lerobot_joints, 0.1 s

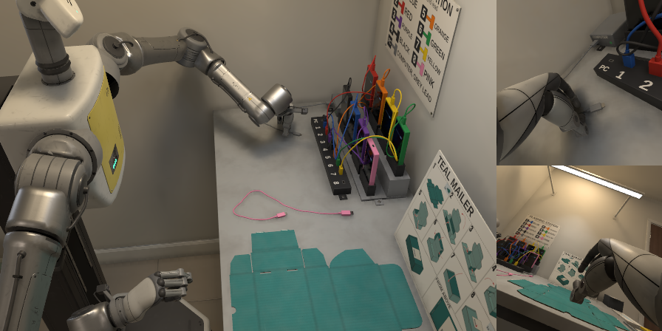R joints -15 69 -69 120 -112 -75 145, 275 -237 99, 84 31 -44, 47 -2 88, 9, tips 17 33 122, 18 68 124, 7 47 81, -11 44 71. L joints 41 61 -69 100 35 -90 130, 608 449 4, 1 0 -100, -27 -96 0, 7, tips 17 -34 122, 18 -68 124, 7 -47 80, -11 -43 71. Torso joints 803. Base. Camera 398 -912 1025, 3 76 -65, 100 -8 -4
{"right_j1.pos": -15.3, "right_j2.pos": 68.5, "right_j3.pos": -69.2, "right_j4.pos": 120.1, "right_j5.pos": -111.6, "right_j6.pos": -74.8, "right_j7.pos": 145.5, "right_grip.pos": 9, "right_thumb_x.pos": 16.7, "right_thumb_y.pos": 32.6, "right_thumb_z.pos": 122.0, "right_index_x.pos": 18.0, "right_index_y.pos": 68.4, "right_index_z.pos": 123.8, "right_middle_x.pos": 7.2, "right_middle_y.pos": 47.0, "right_middle_z.pos": 80.6, "right_ring_x.pos": -10.7, "right_ring_y.pos": 43.8, "right_ring_z.pos": 71.5, "left_j1.pos": 41.4, "left_j2.pos": 61.1, "left_j3.pos": -68.9, "left_j4.pos": 100.2, "left_j5.pos": 35.0, "left_j6.pos": -90.1, "left_j7.pos": 129.9, "left_grip.pos": 7, "left_thumb_x.pos": 17.0, "left_thumb_y.pos": -34.1, "left_thumb_z.pos": 122.1, "left_index_x.pos": 18.1, "left_index_y.pos": -67.5, "left_index_z.pos": 123.7, "left_middle_x.pos": 7.1, "left_middle_y.pos": -47.0, "left_middle_z.pos": 79.8, "left_ring_x.pos": -10.7, "left_ring_y.pos": -43.3, "left_ring_z.pos": 71.1, "t1.pos": 803.0, "forward.pos": 0.0, "left.pos": 0.0, "turn_left.pos": 0.0}

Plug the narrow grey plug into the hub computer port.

{"right_j1.pos": -15.3, "right_j2.pos": 68.5, "right_j3.pos": -69.2, "right_j4.pos": 120.1, "right_j5.pos": -111.6, "right_j6.pos": -74.8, "right_j7.pos": 145.5, "right_grip.pos": 9, "right_thumb_x.pos": 16.9, "right_thumb_y.pos": 32.7, "right_thumb_z.pos": 122.0, "right_index_x.pos": 17.9, "right_index_y.pos": 68.3, "right_index_z.pos": 123.8, "right_middle_x.pos": 7.1, "right_middle_y.pos": 47.1, "right_middle_z.pos": 80.7, "right_ring_x.pos": -10.8, "right_ring_y.pos": 44.0, "right_ring_z.pos": 71.2, "left_j1.pos": 41.8, "left_j2.pos": 61.9, "left_j3.pos": -68.1, "left_j4.pos": 101.4, "left_j5.pos": 35.6, "left_j6.pos": -90.8, "left_j7.pos": 129.8, "left_grip.pos": 7, "left_thumb_x.pos": 17.1, "left_thumb_y.pos": -33.5, "left_thumb_z.pos": 121.9, "left_index_x.pos": 18.1, "left_index_y.pos": -67.0, "left_index_z.pos": 123.7, "left_middle_x.pos": 7.0, "left_middle_y.pos": -47.1, "left_middle_z.pos": 79.4, "left_ring_x.pos": -10.7, "left_ring_y.pos": -43.3, "left_ring_z.pos": 71.2, "t1.pos": 803.0, "forward.pos": 0.1, "left.pos": 0.0, "turn_left.pos": 0.0}
